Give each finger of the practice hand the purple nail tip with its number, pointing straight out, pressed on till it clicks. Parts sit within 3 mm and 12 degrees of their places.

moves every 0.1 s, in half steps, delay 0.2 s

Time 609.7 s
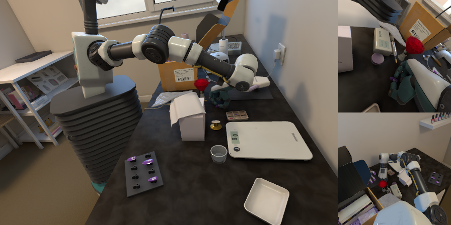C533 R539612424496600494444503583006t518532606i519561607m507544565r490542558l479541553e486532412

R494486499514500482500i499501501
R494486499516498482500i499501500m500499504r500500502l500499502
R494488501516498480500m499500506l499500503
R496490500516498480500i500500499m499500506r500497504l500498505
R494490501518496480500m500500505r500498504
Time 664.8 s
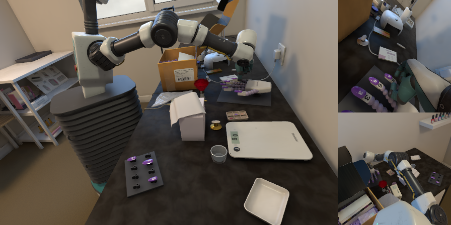C533 R572599459498600494532506595009t517530606i518564607m507543574r490540566l478540559e493524429

R496480500
R496476500502500500500
R496474498504500498500
R496474496506500497500
R496482496
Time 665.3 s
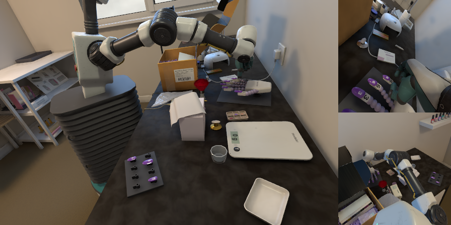C533 R572595459499600495532505595009t517530606i518564607m507543574r490540566l478540559e492522428

hold
hold
hold
R487472493502500500500t499489501i498512500
R480448486506500497500t498483509i497522512
R476436481508500497500t497479514i497519514
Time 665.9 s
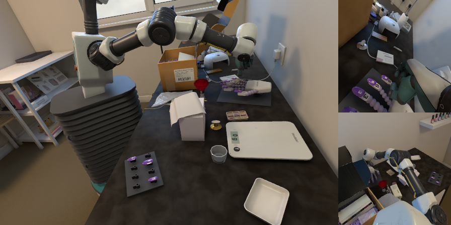C533 R571592458499600497532503595012t517528606i518567607m507543574r490540566l478540559e491521426

R474442481508500497500t497484513i499511511
R476446481508500497500t499491506i500504504
R476448481508500497500t498498501
R476452481508500499500t499500500
R476456481508500499500t501500500
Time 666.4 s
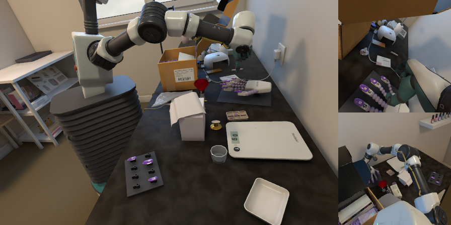C533 R567579453502600503532496595044t514506621i515587622m507543574r490540566l478540559e485516418

R476460481508500497500
R476462481508500497500
R476466481508500497500
R478470482508500499500
R483480490
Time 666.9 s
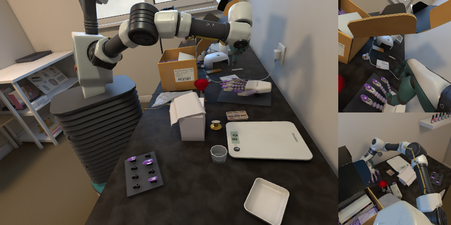C533 R561569448504599511532488594045t515506621i515588622m507543574r490540566l478540559e477516407

hold
hold
hold
hold
hold
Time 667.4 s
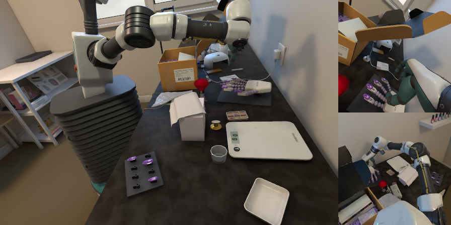C533 R559567447504599513532486594044t515506621i515588622m507543574r490540566l478540559e475517405

R496496500500500498500
hold
hold
hold
hold
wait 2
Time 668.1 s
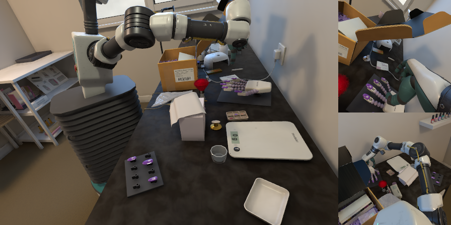C533 R560567447505599513531486594044t515506621i515588622m507543574r490540566l478540559e475517404

hold
hold
hold
hold
hold
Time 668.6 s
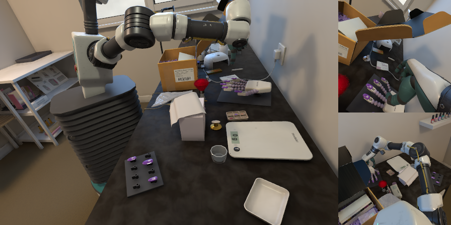C533 R560567447505599513531486594044t515506621i515588622m507543574r490540566l478540559e475517404

done
